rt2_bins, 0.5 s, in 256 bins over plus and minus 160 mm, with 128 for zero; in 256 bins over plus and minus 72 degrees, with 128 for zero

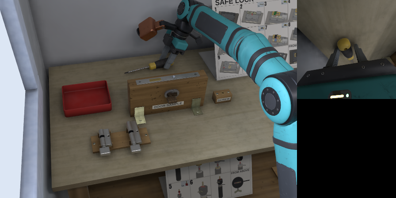R 789 -479 21, 26 31 -92, -75 66 1, 46. Base. Camera 307 473 800, 37 -64 -68, -86 -52 2

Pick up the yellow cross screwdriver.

0 128 128 128 128 128 128 181 128 128 128
